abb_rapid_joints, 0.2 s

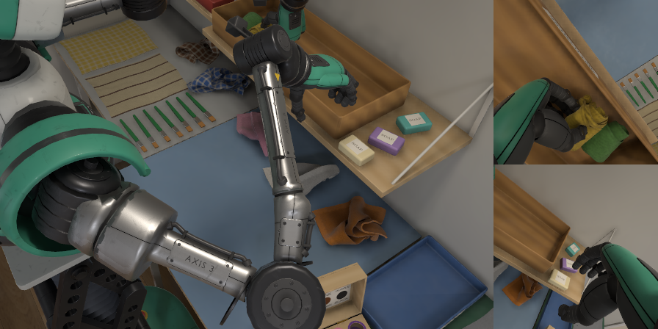R joints 60 58 -35 131 54 -97 52, 440 -203 540, 18 -1 -98, 98 0 18, 60, tips 15 9 124, 21 84 125, 4 84 125, -13 85 121, -27 87 109. L joints 94 0 -96 30 79 -98 -62, 595 159 437, 3 83 -55, -3 55 83, 15, tips 16 -32 124, 21 -62 125, 4 -63 125, -12 -57 122, -27 -60 110. Torso joints 458. Base. Camera -26 -653 1092, 38 55 -75, 83 -56 1
T_ROB_R: MoveAbsJ [59.7,58.3,-35.0,131.1,53.9,-96.6,52.1], vmax, fine, tool0;
T_ROB_R: g_MoveTo 59.9;
T_ROB_R: Set_thumb [15.2,9.4,124.3];
T_ROB_R: Set_index [21.0,84.2,125.2];
T_ROB_R: Set_middle [4.0,84.4,125.1];
T_ROB_R: Set_ring [-12.9,84.5,121.2];
T_ROB_R: Set_little [-27.2,87.2,109.2];
T_ROB_L: MoveAbsJ [94.5,-0.2,-95.6,29.6,78.6,-98.4,-61.7], vmax, fine, tool0;
T_ROB_L: g_MoveTo 14.9;
T_ROB_L: Set_thumb [15.7,-32.5,123.5];
T_ROB_L: Set_index [21.1,-61.9,125.1];
T_ROB_L: Set_middle [4.0,-62.9,124.8];
T_ROB_L: Set_ring [-12.3,-57.1,121.6];
T_ROB_L: Set_little [-27.5,-59.7,109.6];
Set_torso [458.1];
Set_base [0.0,0.0,0.0];

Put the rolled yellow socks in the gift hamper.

T_ROB_R: MoveAbsJ [59.7,58.4,-34.9,131.1,53.9,-96.5,52.0], vmax, fine, tool0;
T_ROB_R: g_MoveTo 59.8;
T_ROB_R: Set_index [20.9,83.9,125.1];
T_ROB_R: Set_middle [4.0,84.8,125.1];
T_ROB_L: MoveAbsJ [94.3,0.0,-95.6,29.8,78.5,-98.3,-61.6], vmax, fine, tool0;
T_ROB_L: g_MoveTo 0.2;
T_ROB_L: Set_thumb [15.4,-37.4,122.4];
T_ROB_L: Set_index [20.9,-58.7,124.3];
T_ROB_L: Set_middle [4.1,-61.3,124.2];
T_ROB_L: Set_ring [-12.3,-57.4,121.6];
T_ROB_L: Set_little [-27.4,-59.9,109.6];
